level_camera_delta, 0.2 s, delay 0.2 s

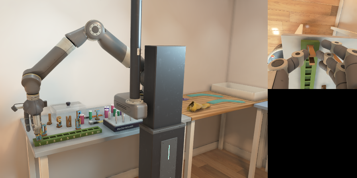R -515 465 1136, -6 99 12, -56 -13 82, 16, tips 0 -21 177, 30 29 178, 0 18 180, -30 29 178. Base. Camera 555, 0 21 98, 100 -2 0

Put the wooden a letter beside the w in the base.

R523467541500493499514t500493499i500497500m500507499r500497500
